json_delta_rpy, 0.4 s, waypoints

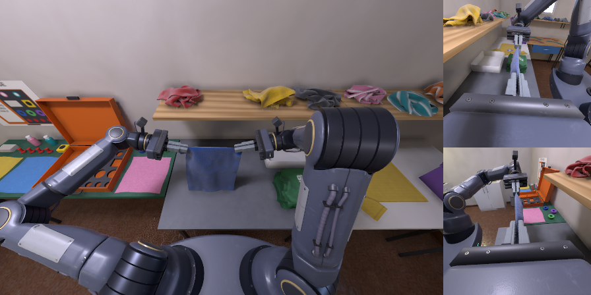R 425 -60 351, -1 97 -25, 100 1 -1, 5. L 424 142 351, 0 -97 -25, -100 0 0, 4. Base. Head 0 48. Camera 51 1 771, 67 0 -74, 0 -100 0

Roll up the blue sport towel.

{"right": {"position": {"x": 0.1, "y": -0.3, "z": 0.0}, "grip": 0.06}, "left": {"position": {"x": 0.0, "y": 0.3, "z": 0.1}, "rotation": {"roll": 0.0, "pitch": 0.0, "yaw": 0.1}, "grip": 0.01}, "base": {"forward": 0.1, "left": 0.1, "turn_left": 0.0}, "head": {"pan": 0.1, "tilt": 0.0}}
